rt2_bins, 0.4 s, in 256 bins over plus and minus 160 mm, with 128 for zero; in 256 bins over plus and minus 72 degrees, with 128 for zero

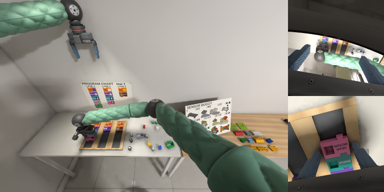R 535 426 32, 0 1 -100, 0 100 1, 70. L 756 352 575, 0 0 -100, 0 -100 0, 110. Camera 150 9 760, 77 0 -63, 0 -100 1

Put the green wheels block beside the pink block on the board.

0 126 104 150 128 128 129 93 128 128 128 128 128 128 0
